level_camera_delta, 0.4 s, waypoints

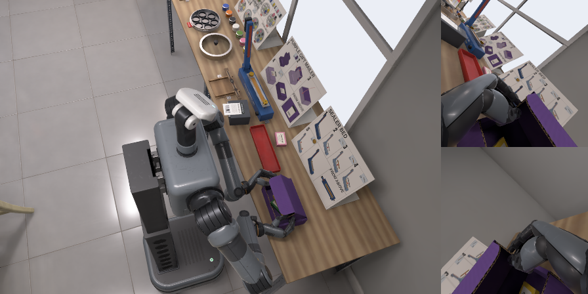R 405 1531 534, 72 4 69, 69 -1 -72, 4, tips 16 36 123, 24 56 126, 6 57 125, -13 53 122. L 354 1531 721, 99 5 -16, -16 0 -99, 4, tips 16 -36 123, 24 -57 126, 6 -57 127, -13 -51 121. Base. Camera 2458, 5 86 50, 100 -6 0

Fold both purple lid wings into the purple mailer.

R496513499502499500497t504511497i499491497m500495498r500497498 L496512496499501499496t502491498i500512496m500510496r500500500 B500500500
